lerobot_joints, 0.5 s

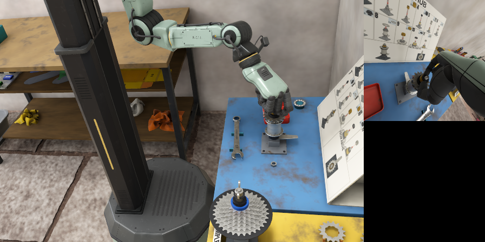R joints 26 3 98 -15 -65 24, 540 -263 951, 2 -3 -100, 66 -75 4, 10, tips 23 36 128, 24 76 130, 8 54 76, -13 52 68. Torso joints 839. Base. Camera 491 -1178 1679, -20 76 -62, 98 14 -14
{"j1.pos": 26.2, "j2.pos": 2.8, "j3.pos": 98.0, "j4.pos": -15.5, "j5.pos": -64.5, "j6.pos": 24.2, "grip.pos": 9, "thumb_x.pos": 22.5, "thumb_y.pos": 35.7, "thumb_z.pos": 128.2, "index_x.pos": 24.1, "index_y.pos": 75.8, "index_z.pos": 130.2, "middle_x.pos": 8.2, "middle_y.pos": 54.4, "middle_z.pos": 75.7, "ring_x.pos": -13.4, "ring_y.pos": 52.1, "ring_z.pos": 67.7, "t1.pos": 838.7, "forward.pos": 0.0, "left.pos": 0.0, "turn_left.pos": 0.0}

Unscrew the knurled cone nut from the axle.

{"j1.pos": 35.9, "j2.pos": 4.3, "j3.pos": 96.3, "j4.pos": 12.6, "j5.pos": -63.4, "j6.pos": -20.2, "grip.pos": 0, "thumb_x.pos": 23.5, "thumb_y.pos": 45.3, "thumb_z.pos": 124.3, "index_x.pos": 25.8, "index_y.pos": 65.7, "index_z.pos": 125.2, "middle_x.pos": 8.2, "middle_y.pos": 54.5, "middle_z.pos": 75.7, "ring_x.pos": -13.3, "ring_y.pos": 52.2, "ring_z.pos": 67.7, "t1.pos": 838.8, "forward.pos": -0.1, "left.pos": 0.0, "turn_left.pos": 0.0}
